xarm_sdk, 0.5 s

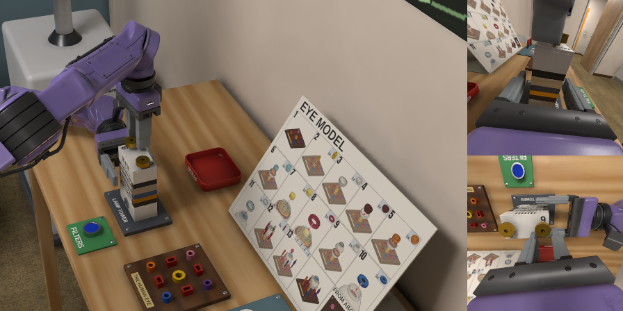R 570 18 163, -1 0 -100, -18 98 0, 29. L 554 10 78, 3 -100 -7, -100 -3 0, 74. Camera 229 -1090 998, 36 71 -60, 91 -41 6
right.set_servo_cartesian([570.1, 17.9, 162.8, -179.8, -0.4, -169.4])
right.set_gripper_position(260)
left.set_servo_cartesian([554.2, 9.6, 78.3, 179.1, -86.0, -87.6])
left.set_gripper_position(669)

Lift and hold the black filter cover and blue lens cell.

right.set_servo_cartesian([537.2, 13.4, 162.3, -180.0, 0.0, -169.2])
left.set_servo_cartesian([553.9, 10.3, 78.6, 179.6, -86.0, -88.2])
